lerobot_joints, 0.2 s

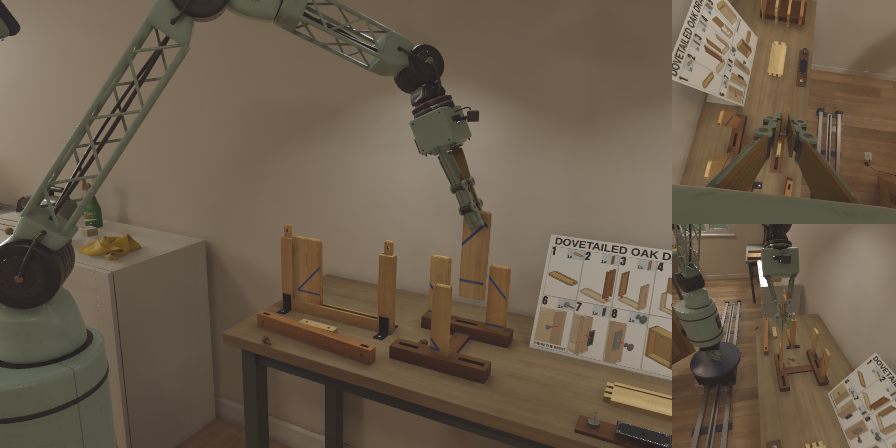R joints 48 30 84 -22 49 55, 578 -744 376, 0 -42 -91, -100 1 0, 11. Torso joints 26. Base. Camera -594 -1089 673, 83 49 -26, 51 -86 0
{"j1.pos": 47.7, "j2.pos": 30.1, "j3.pos": 84.0, "j4.pos": -22.1, "j5.pos": 48.9, "j6.pos": 54.8, "grip.pos": 6, "t1.pos": 25.6, "forward.pos": 0.0, "left.pos": 0.0, "turn_left.pos": 0.0}

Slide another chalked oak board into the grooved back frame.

{"j1.pos": 46.2, "j2.pos": 28.0, "j3.pos": 82.0, "j4.pos": -21.7, "j5.pos": 53.3, "j6.pos": 54.7, "grip.pos": 0, "t1.pos": 25.6, "forward.pos": 0.0, "left.pos": 0.0, "turn_left.pos": 0.0}
